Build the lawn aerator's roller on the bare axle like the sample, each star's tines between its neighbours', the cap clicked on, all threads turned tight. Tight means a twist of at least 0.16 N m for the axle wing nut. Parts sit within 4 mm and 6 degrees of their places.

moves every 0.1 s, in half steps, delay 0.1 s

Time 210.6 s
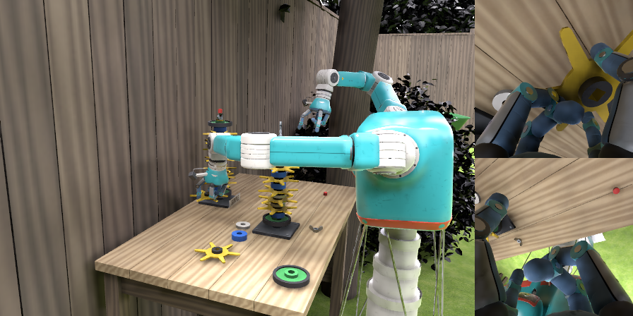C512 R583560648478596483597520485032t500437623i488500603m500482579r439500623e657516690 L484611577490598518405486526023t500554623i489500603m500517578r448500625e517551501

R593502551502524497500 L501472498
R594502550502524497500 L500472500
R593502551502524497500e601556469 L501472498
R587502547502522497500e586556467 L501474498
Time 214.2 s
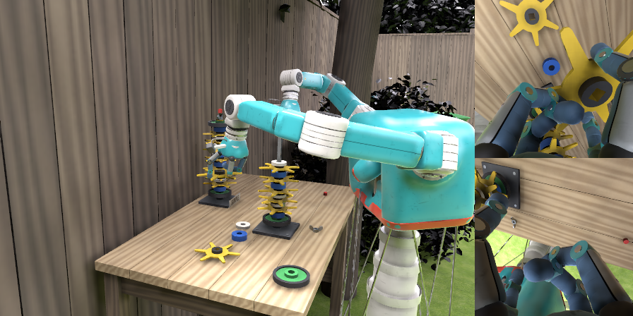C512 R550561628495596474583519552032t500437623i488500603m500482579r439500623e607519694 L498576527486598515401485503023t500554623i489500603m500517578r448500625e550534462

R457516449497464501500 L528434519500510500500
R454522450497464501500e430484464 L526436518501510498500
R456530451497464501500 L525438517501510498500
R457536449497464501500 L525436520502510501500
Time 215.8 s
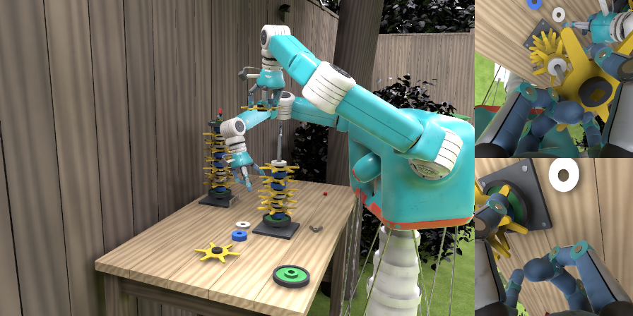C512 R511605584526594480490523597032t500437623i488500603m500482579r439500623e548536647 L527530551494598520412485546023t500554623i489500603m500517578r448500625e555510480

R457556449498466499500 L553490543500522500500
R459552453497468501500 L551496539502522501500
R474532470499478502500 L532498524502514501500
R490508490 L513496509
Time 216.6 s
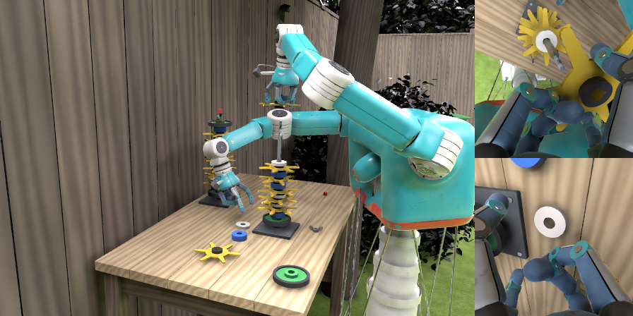C512 R502618573532594487465524590032t500437623i488500603m500482579r439500623e543551621 L539529561497598521421485560023t500554623i489500603m500517578r448500625e556508486

L511532469500496500500
L510534475
L506530492
L502530501
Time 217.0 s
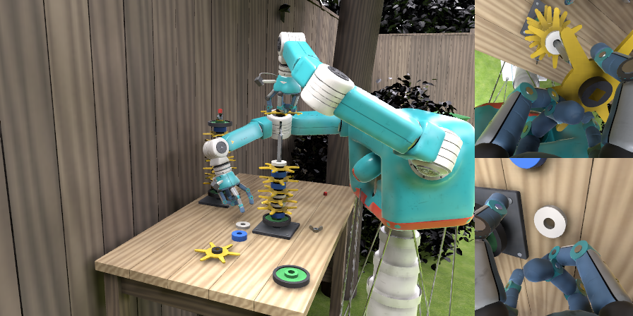C512 R502618573532594487465524590032t500437623i488500603m500482579r439500623e543551622 L540536556497598521420485558023t500554623i489500603m500517578r448500625e555511480

L502530501
L503530499
L503534499
L503538499
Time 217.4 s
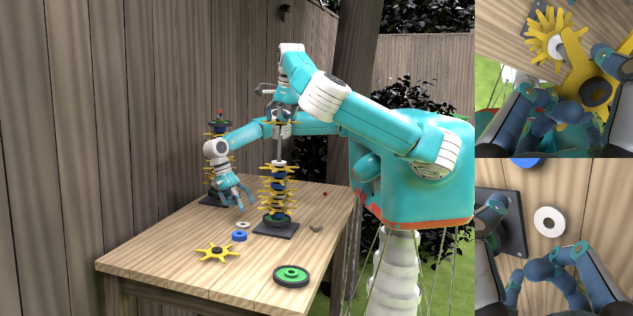C512 R502618573532594487465524590032t500437623i488500603m500482579r439500623e543551622 L540543556497598520420485558023t500554623i489500603m500517578r448500625e553515478

L503540499
L502544501
L502548501
L503552499
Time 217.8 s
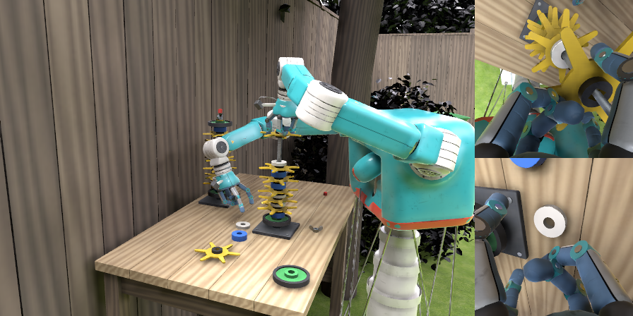C512 R502618573531594487465524590032t500437623i488500603m500482579r439500623e543551622 L540554556497598520420485558023t500554623i489500603m500517578r448500625e551520476

R500504500 L501556498
R499534502 L500556500
R498566503 L502556501
R498572503 L503544499
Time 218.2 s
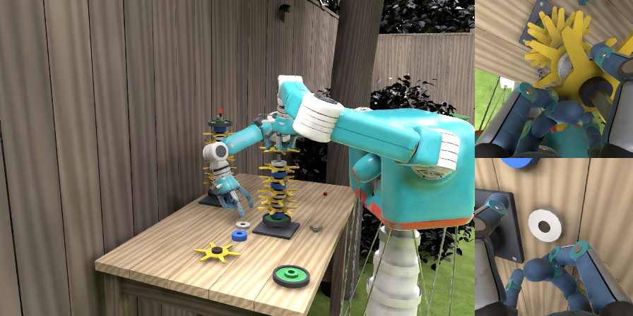C512 R502624574532594487465524591032t500437623i488500603m500482579r439500623e543553621 L540567556497598520420485558023t500554623i489500603m500517578r448500625e549526475

R502558501 L503528499
R503530499 L503512499
R502508501500500500500
hold
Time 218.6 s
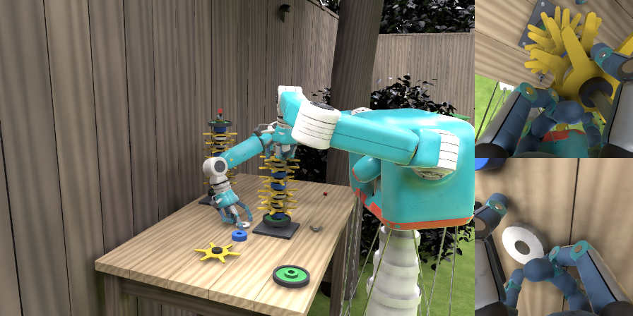C512 R501634574532594487465524591032t500437623i488500603m500482579r439500623e544562617 L540573556497598521420485558024t500554623i489500603m500517578r448500625e548530474

hold
R501496498 Lt500508500r494500500
Lt500510499r491500499
Lt500512497r489500498
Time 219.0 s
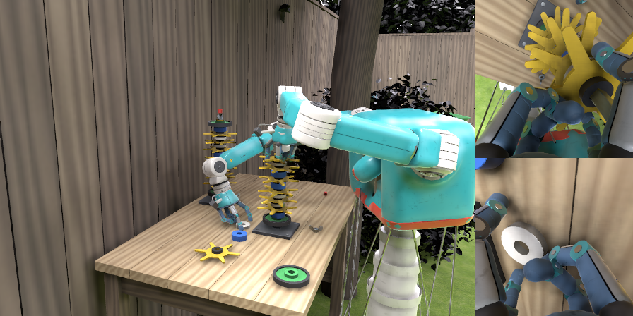C512 R502635574532594487465524591032t500437623i488500603m500482579r439500623e544562616 L540573556497598521420485558027t500558623i489500603m500517578r446500625e548530474

Lt500509498r492500499
L502498501t500504500r497500500
Lt500500501r500500501
Lt500497502r502500501
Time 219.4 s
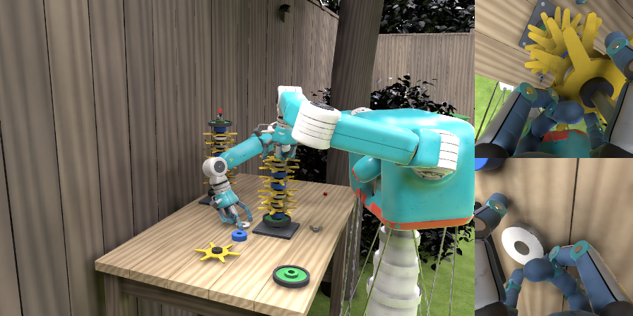C512 R501635574532594487465524591032t500437623i488500603m500482579r439500623e544562616 L540573556497598520420485558037t500568621i489500603m500517578r438500624e548530474

Lt500498501i499500501
hold
Lr501500500
hold
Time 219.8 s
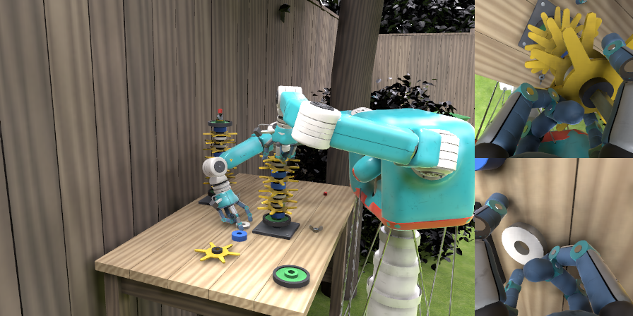C512 R501635574532594487465524591032t500437623i488500603m500482579r439500623e544562616 L540573556497598520420485558035t500566623i488500604m500517578r439500624e548530474

Li499500498
Rt500510500r506500500 Li500500498
Rt500517501r511500501 Li501500498
Rt500516501r511500501 Lt500499500
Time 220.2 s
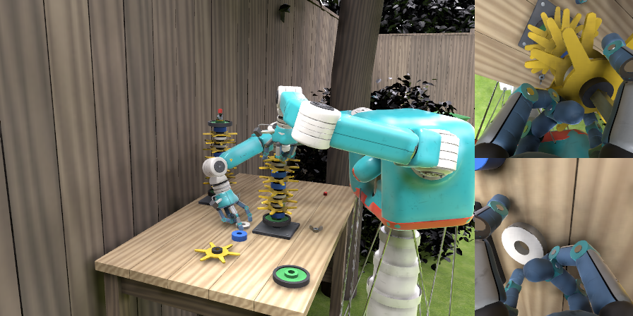C512 R501635574532594487465524591028t500441624i488500603m500482579r441500623e544562616 L540573556497598520420485558035t500566623i488500603m500518578r440500624e548530474

Rt500514499r511500501 Lt500498500i501500500r499500499
Rt500508499r511500500 Li500500501
Rr511500500
Rr511500499 Li499500501
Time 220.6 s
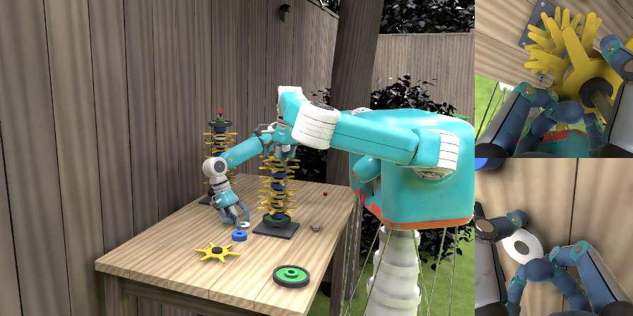C512 R501634574532594487465524591011t500458623i488500603m500482579r453500624e544562616 L540573556497598520420485558033t500564623i489500603m500517578r439500624e548530474

Rr511500499 Li498500501
Rr511500499
Rt500502500r511500499 Li498500499
Rt500503499 Li499500498
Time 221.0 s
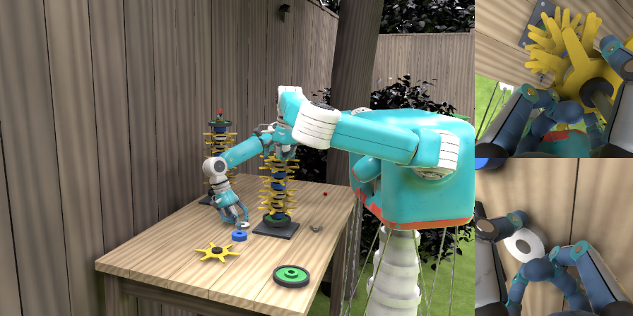C512 R502634574532594487465524591011t500458623i488500603m500482579r459500624e544562616 L540573556497598520420485558033t500564623i488500605m500517578r439500623e548530474

Rt500505499r510500498 Li501500498
Rt500506498
Rt500507498
R500492500t500507499r509500499 L502494497t500499501
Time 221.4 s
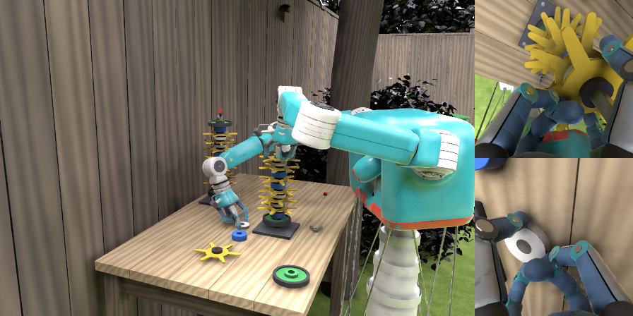C512 R502634574532594487465524591010t500459623i488500603m500482579r460500623e544562616 L540573556497598520420485558033t500564623i488500603m500518578r439500623e548530474

R500456500 L503474485i500500501
R502414501500502500500t500507500 L505456467
R504394501500506500500t500507501 L511456445
R504392501500510500500 L510472425
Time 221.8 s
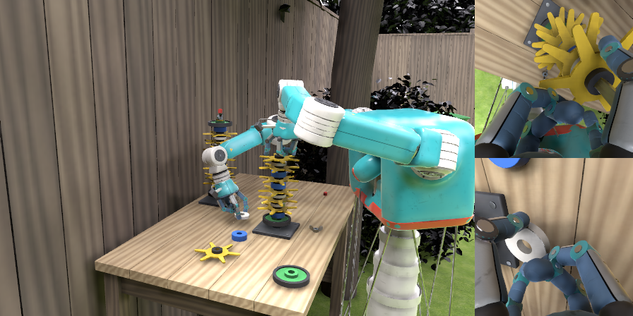C512 R501622574532594487466524591010t500459623i488500603m500482579r461500623e543556619 L540567551497598521420485558032t500563624i489500604m500517578r439500623e549528471

R504394501500512500500 L501494416500498500500
R504394501500514500500 L491510417
R504394501500516500500 L483526423500496500500
R504396501500514500500 L474538431500494500500
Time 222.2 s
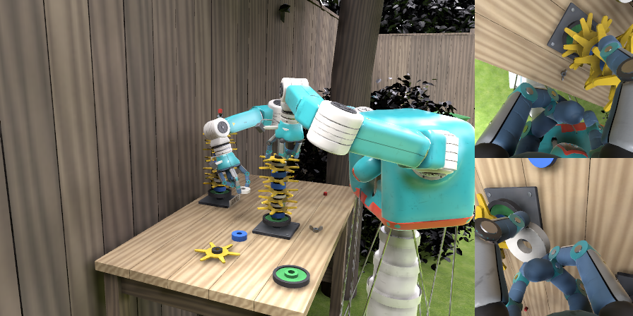C512 R502599574530594483476524594010t500459624i488500603m500482579r461500623e543542626 L539567533496598521419485557032t500563624i489500604m500517578r439500623e554529454

R504394501501514498500e512440503 L470546434498494499500
R504394501501516498500 L466548436498494499500e525526449
R504394501500516500500 L462550442500492500500
R504394501500516500500 L457552449500492500500
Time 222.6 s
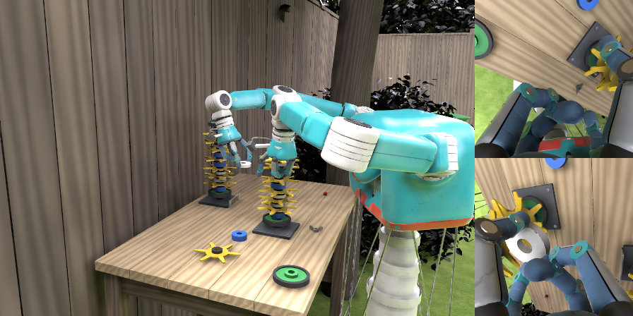C512 R502576574528594480487524596010t500459624i488500603m500482579r461500623e546529628 L532578519496598520416486553032t500563624i489500604m500517578r439500623e559535442

R504396501500516500500 L453554458500494500500
R508396498500516500500 L449556465500494500500
R519396501500518500500 L446558473499494502500
R532400500500520500500 L443558481499494502500
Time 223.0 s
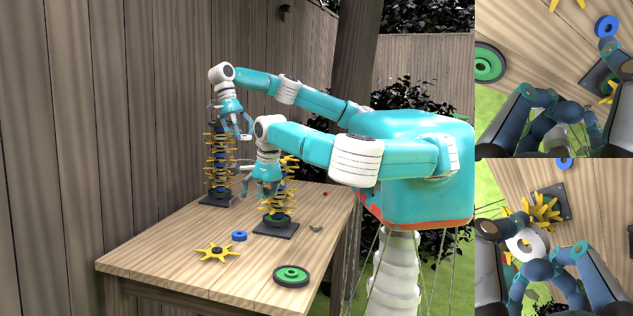C512 R503554574525594477499524597010t500459624i488500603m500482579r461500623e549519626 L521590510495598520414486549032t500563624i489500604m500517578r439500623e561542437

R550410501500526500500 L440558488500494500500
R565422501502530501500 L438558492500494500500
R582440500502530501500e543446565 L438558494499494502500
R595458499500530500500e548452572 L440556495501494503500
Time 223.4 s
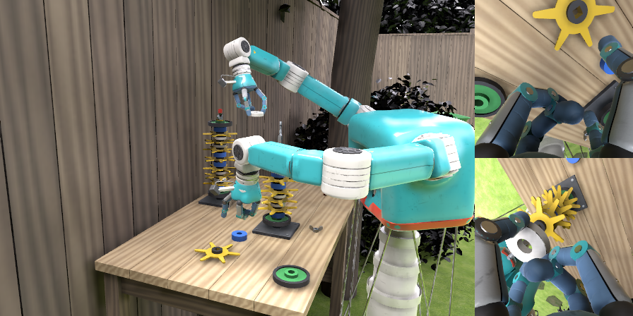C512 R515535574519594472519524595010t500459624i488500603m500482579r461500623e555508633 L507604507495598520412486545032t500563624i489500604m500517578r439500623e558550441

R602478499498532499500 L439556497501494503500
R597494500501528498500 L443554498499494502500
R560498500501516498500 L466532501
R523498499
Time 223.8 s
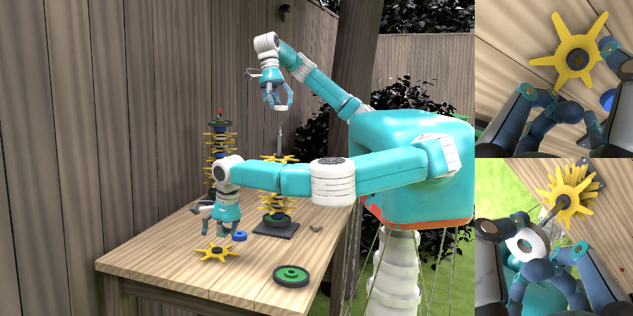C512 R535531573513594469538524589010t500459624i488500603m500482579r461500623e566499648 L494617507493598519410486541032t500563624i489500604m500517578r439500623e554557450

hold
R502498501500500500500 L501496498
R502498501
R501500498
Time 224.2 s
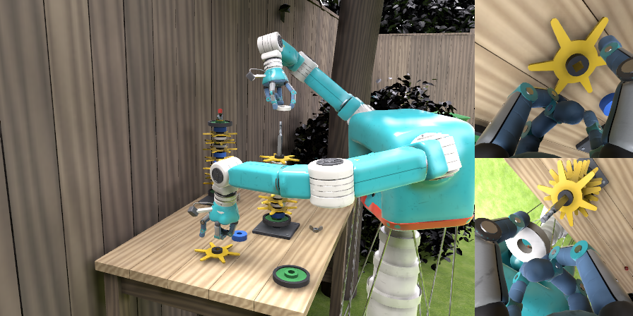C512 R536531573513594468539524589010t500459624i488500603m500482579r461500623e567499650 L493617506493598519410485541032t500563624i489500604m500517578r439500623e553558451

R495510497
R490522493
R493530495
R498530499
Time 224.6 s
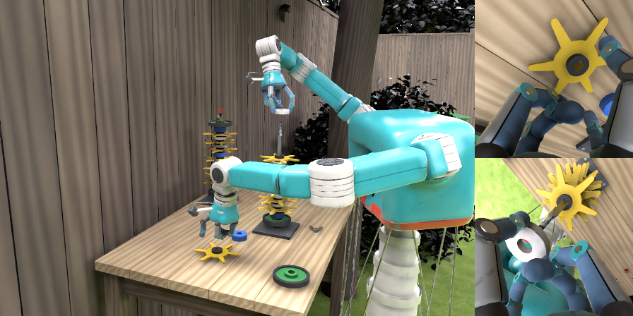C512 R534535572513594469539524589010t500459624i488500603m500482579r461500623e565500649 L493617506493598519410485541032t500563624i489500604m500517578r439500623e553558451

R502530501
R503530499 L502496501
R502532501e498506506
R502534501
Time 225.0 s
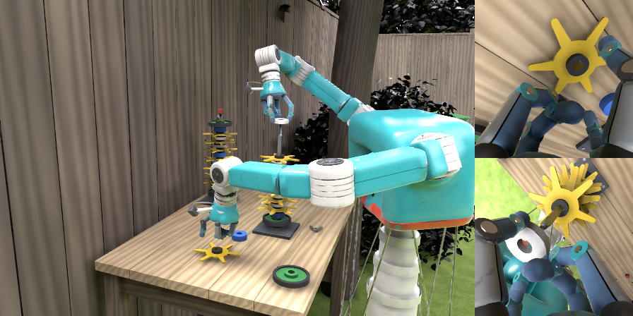C512 R534543572513594469539524589010t500459624i488500603m500482579r461500623e564503651 L493617506493598520410485541032t500563624i489500604m500517578r439500623e553558451

R503538499
R503542499
R502546501
R502550501 L502502501
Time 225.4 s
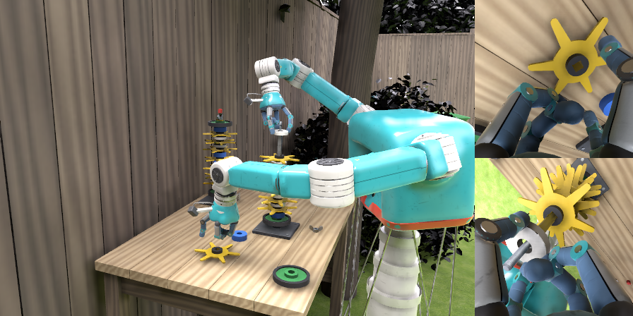C512 R534552572513594469539524589010t500459624i488500603m500482579r461500623e563505652 L493617507493598520410485541032t500563624i489500604m500517578r439500623e553558451

R503558499 L501532503
R501564498 L497562505
R500552500 L498570503501502498500
R502532501 L501556503
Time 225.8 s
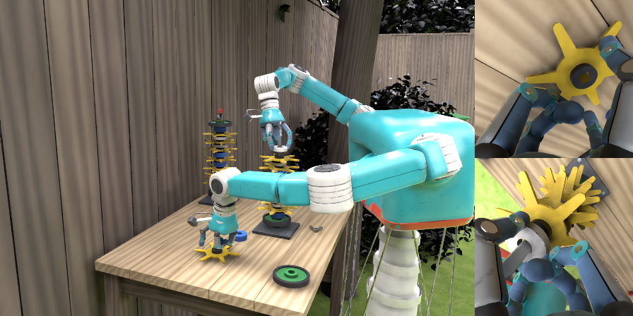C512 R534566572513594469539524589010t500459624i488500603m500482579r461500623e560510653 L493626507493598520410485541032t500563624i489500604m500517578r439500623e553562452

R504514501 L503528499
L503506499
hold
Li500500499
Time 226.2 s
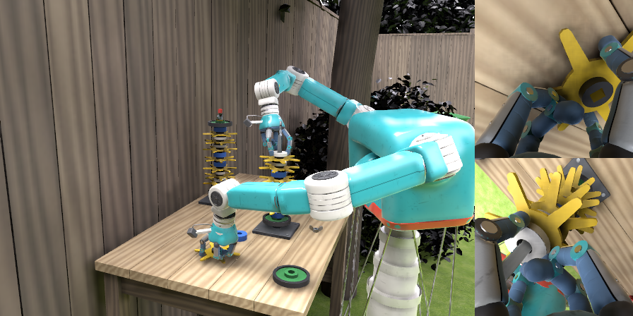C512 R534569572513594468539524589010t500459624i488500603m500482579r461500623e560512654 L493632507494598520410486542032t500563624i489500604m500517578r439500623e553566454

Rt500488499r490500500 Li500500499
Rt500483499r489500500 Li500500498
Rt500483498
Rt500485497r489500499
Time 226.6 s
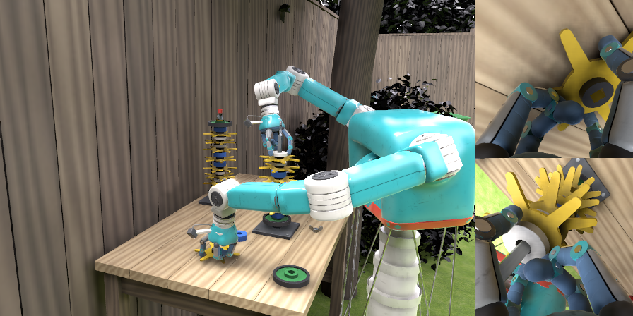C512 R534569572513594469539524589021t500448624i488500603m500482579r454500624e559512654 L493632507494598520410486542032t500563624i489500603m500518578r439500623e553566454

Rt500492499r489500499 Li499500500
Li500500501
Rt500499501r494500500
Rr496500500
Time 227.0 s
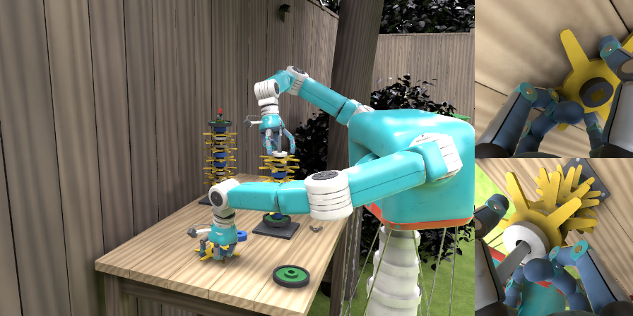C512 R534569572513594469539524589032t500437622i488500603m500482579r443500623e559512654 L493632507494598520410486542032t500563624i489500603m500517578r439500623e553566454

Rt500500501r497500500
hold
hold
Rr499500500 Lt500491500r511500502
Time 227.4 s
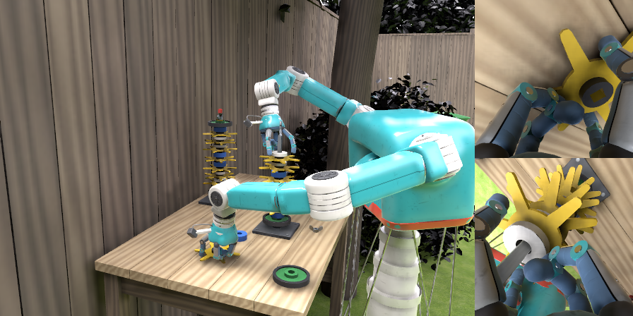C512 R534569572513594469539524589032t500437623i488500603m500482579r440500623e559512654 L493632507494598520410486542032t500563624i489500603m500517578r439500623e553566454

hold
Lt500492499r511500501
Lt500496499r508500500
Lt500494499r509500500
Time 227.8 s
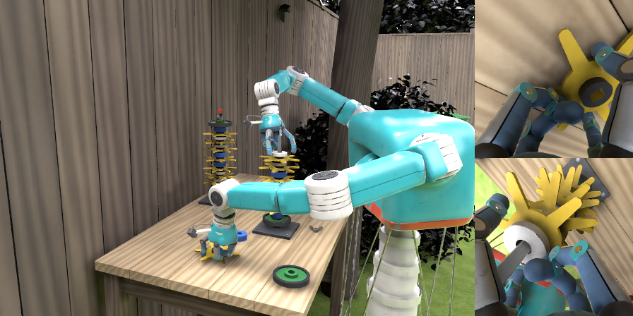C512 R534569572513594469539524589032t500437623i488500603m500482579r439500623e559512654 L493632507494598520410486542025t500555623i489500603m500517578r447500625e553566454

Lr511500501
Lt500493500r511500500
Lt500494501
Lt500494502
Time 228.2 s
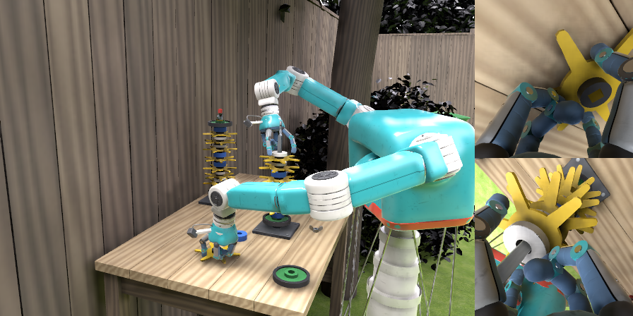C512 R534569572513594469539524589032t500437623i488500603m500482579r439500623e559512654 L493632507494598520410486542023t500554623i489500603m500517578r447500625e553566454

hold
hold
R497476508e508488503 L502454501
R491456520e515484510 L503410502499498502500
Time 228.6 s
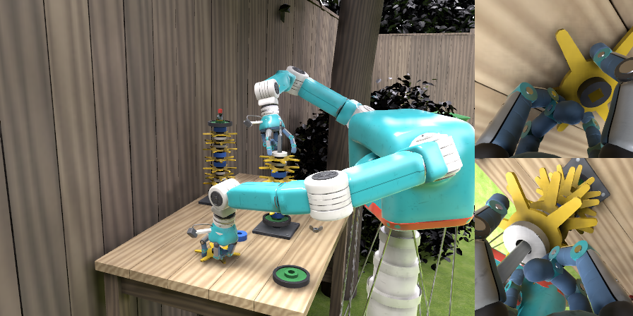C512 R534569572513594469539524589032t500437623i488500603m500482579r439500623e559512654 L493632507494598520410486542023t500554624i489500603m500517578r448500625e553566454

R486458541e518492524 L511390512
R481472557e520502535 L521396522500496500500
R483480568500504500500e523504540 L526398530
R494482569500508500500e530502545 L529402532500496500500
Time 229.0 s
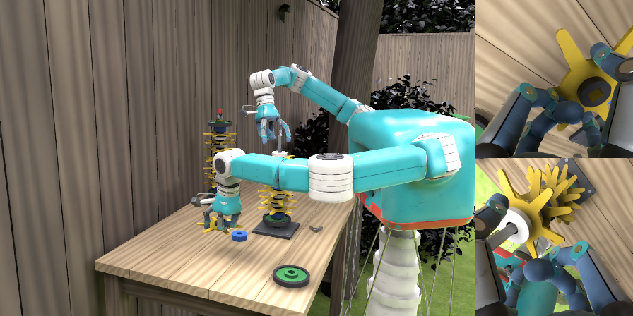C512 R530561582513594468540524589032t500437623i488500603m500482579r439500623e563510659 L496609511492598519409485540023t500554624i489500603m500517578r448500625e553555451

R513486569502514501500 L531400533500494500500
R529494568502520501500 L531402533500494500500
R538498565503522499500 L531404533501494498500
R543500561504524501500 L531406533501494498500
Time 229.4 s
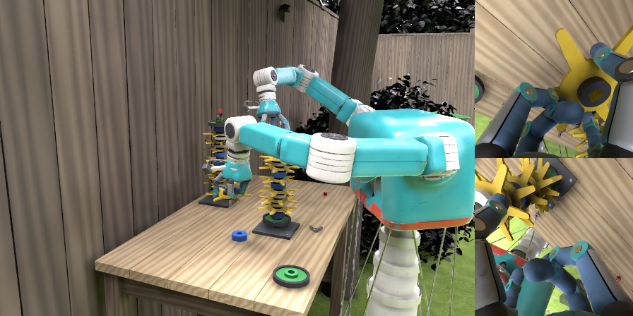C512 R533559598509594468550524583032t500437623i488500603m500482579r439500623e572511670 L502588518492598519408485536023t500554624i489500603m500517578r448500625e552544452

R544500559504524501500 L530404535500494500500
R544500559503524499500 L531402536
R544500559503524499500 L532404534500496500500
R544502559504524501500 L529404532502494501500
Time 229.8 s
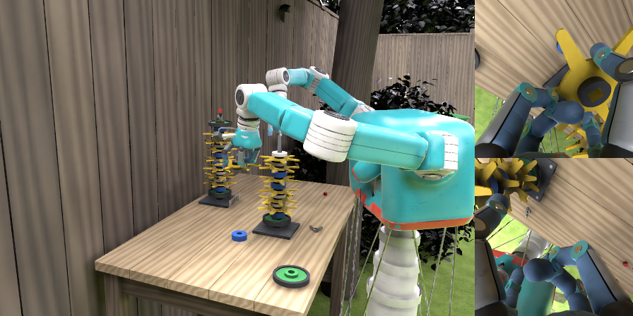C512 R543560611503595469565522573032t500437623i488500603m500482579r439500623e586512682 L509568526491598519407486533023t500554624i489500603m500517578r448500625e552534456

R546500560504524501500 L531404533502494501500
R546500560503524499500 L535406538500494500500
R543500561503524499500 L538412543500494500500
R543500561503524499500 L542416545500492500500
